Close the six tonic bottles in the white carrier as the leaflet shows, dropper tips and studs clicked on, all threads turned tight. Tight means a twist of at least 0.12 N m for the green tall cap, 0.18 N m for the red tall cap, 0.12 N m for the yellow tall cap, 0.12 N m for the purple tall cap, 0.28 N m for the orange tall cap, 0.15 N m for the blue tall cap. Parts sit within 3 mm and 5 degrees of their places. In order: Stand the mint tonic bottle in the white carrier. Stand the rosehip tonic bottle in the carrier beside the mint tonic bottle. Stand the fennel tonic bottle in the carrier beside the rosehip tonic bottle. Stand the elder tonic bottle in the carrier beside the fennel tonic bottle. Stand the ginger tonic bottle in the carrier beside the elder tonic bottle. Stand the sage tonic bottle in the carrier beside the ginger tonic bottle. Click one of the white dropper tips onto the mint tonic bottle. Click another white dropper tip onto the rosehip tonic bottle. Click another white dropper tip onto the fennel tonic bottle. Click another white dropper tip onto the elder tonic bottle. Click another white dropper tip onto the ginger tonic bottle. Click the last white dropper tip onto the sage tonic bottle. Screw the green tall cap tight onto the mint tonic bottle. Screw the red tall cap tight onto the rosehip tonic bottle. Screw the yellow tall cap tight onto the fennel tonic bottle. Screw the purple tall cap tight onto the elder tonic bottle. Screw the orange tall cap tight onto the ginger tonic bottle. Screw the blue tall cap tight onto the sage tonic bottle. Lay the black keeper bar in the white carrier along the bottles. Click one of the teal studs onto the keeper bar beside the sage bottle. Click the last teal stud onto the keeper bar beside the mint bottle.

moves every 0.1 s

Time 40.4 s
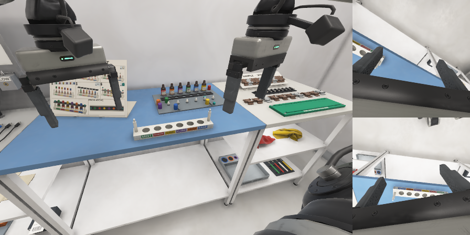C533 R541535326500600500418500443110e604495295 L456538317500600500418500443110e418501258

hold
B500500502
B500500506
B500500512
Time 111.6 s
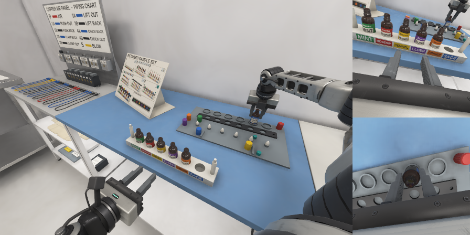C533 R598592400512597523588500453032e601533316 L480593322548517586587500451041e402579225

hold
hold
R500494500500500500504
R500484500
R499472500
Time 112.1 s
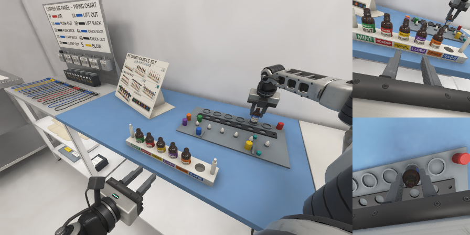C533 R598589400512597523588500453032e602533316 L480593322548517586587500451041e402579225

R498463499
R492458493
R482457484
R471466474499500500500
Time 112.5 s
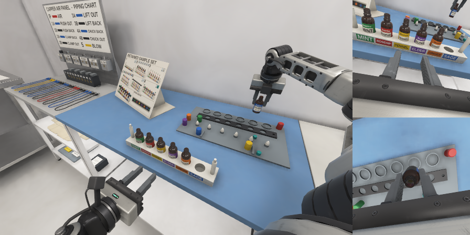C533 R594571396512597523588500453032e603531314 L480593322548517586587500451041e402579225

R462481465498500501500
R456492460498500501500
R454498457497499501500
R452501457
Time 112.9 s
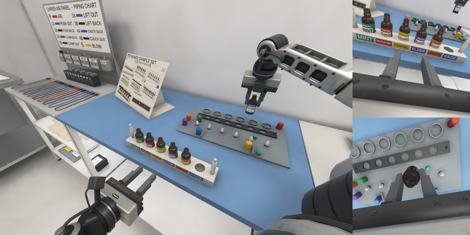C533 R576566380511597521589500454032e607532310 L480593322548517586587500451041e402579225

R452502457497500501500
R452502457497500502500
R452502457
R452501457497499501500
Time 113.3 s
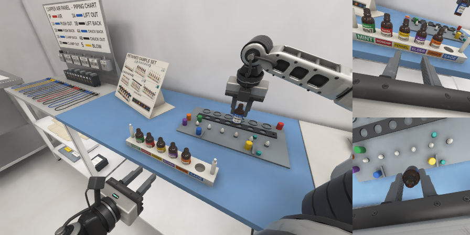C533 R556566362510598519589500454032e606532310 L480593322548517586587500451041e402579225

R452501457497499501500
R451501457497500502500
R452502456e478489523 Le500500500
R454506458497500501500e475486524
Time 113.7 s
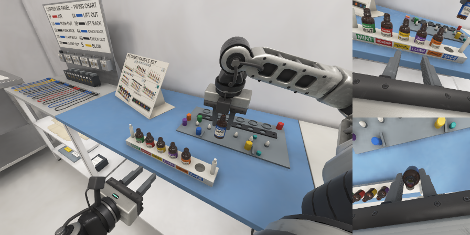C533 R535566343508598516589500454032e599529318 L480593322548517586587500451041e402579225

R459512463
R469523472498499501500
R483532485498499501500
R494535494
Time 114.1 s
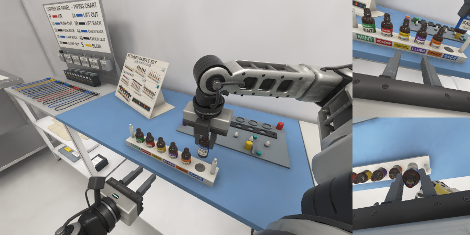C533 R522575332508599515589500455032e590527326 L480593322548517586587500451041e402579225

R498532498
R499524499
R500513499
hold
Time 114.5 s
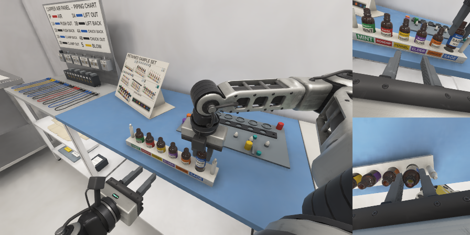C533 R522585331507599514589500455032e590530326 L480593322548517586587500451041e402579225

R500501500
hold
hold
hold
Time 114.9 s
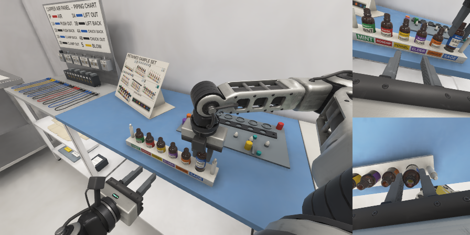C533 R522586331507599514589500455032e590530326 L480593322548517586587500451041e402579225

R500502500
R500505500
R501505501
R501503502
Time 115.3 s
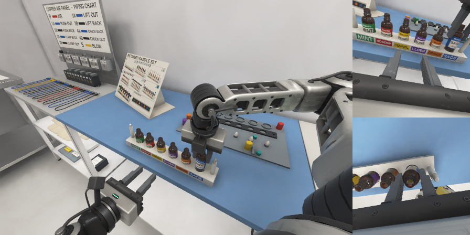C533 R522587331507599514589500455032e590531326 L480593322548517586587500451041e402579225

R500504501501500500500
R500505499502500499500
hold
hold
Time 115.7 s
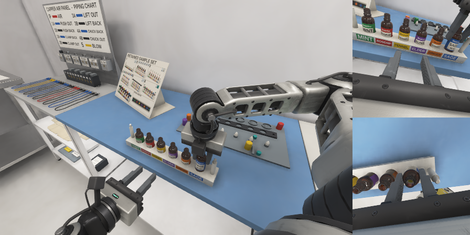C533 R522589331508598516589500455032e590531326 L480593322548517586587500451041e402579225

hold
R499503499502501499500
R499507498505501498500
R499509498506500497500
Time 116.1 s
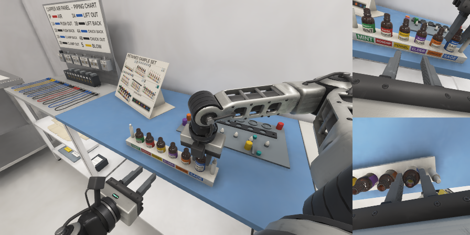C533 R522591331510598519589500454032e588532327 L480593322548517586587500451041e402579225

R499507498504499498500
R499504499502499499500
hold
hold
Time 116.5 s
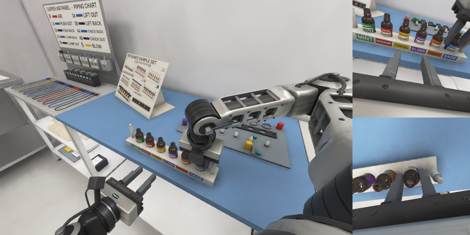C533 R522593330511597523589500455032e586532329 L480593322548517586587500451041e402579225

R500500500500500500510
R500500500500500500506
hold
hold
